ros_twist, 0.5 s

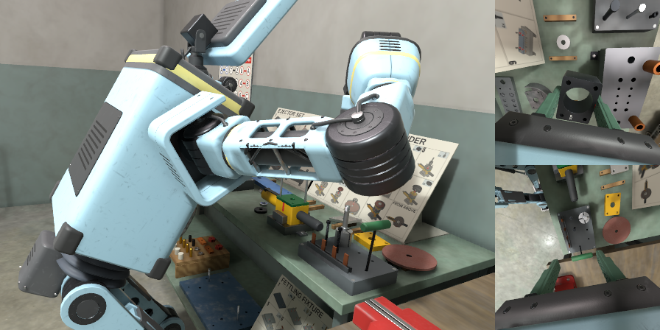R 345 -381 259, -1 -1 -100, 100 0 -1, 68. L 482 561 147, 0 1 -100, -97 25 0, 58. Base. Camera -225 -911 407, 48 84 -24, 88 -48 7

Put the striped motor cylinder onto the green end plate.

right_twist: {linear: {x: 0.000, y: 0.000, z: 0.000}, angular: {x: 0.00, y: 0.00, z: 0.00}}
right_gripper: {position: 0.068}
left_twist: {linear: {x: -0.031, y: -0.188, z: 0.098}, angular: {x: 0.00, y: 0.00, z: 0.40}}
left_gripper: {position: 0.048}
cmd_vel: {linear: {x: 0.000, y: 0.000}, angular: {z: 0.000}}
